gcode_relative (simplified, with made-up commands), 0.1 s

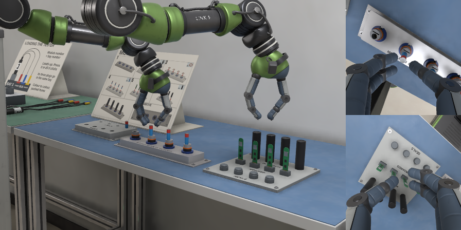R 473 -385 168, -9 1 -100, -65 75 7, 15, tips 0 -16 145, 12 16 147, -12 16 147. L 448 -20 95, 0 11 -99, 43 -89 -10, 18, tips 0 18 146, 12 -17 147, -12 -17 147. Base. Camera -533 -1002 388, 72 66 -20, 68 -73 2

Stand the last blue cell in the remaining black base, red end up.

T1 G91 G1 X0.0 Y0.0 Z0.0 A0.0 B0.0 C0.0 S14.7
T2 G91 G1 X6.1 Y14.7 Z0.6 A-0.5 B0.0 C0.0 S19.4
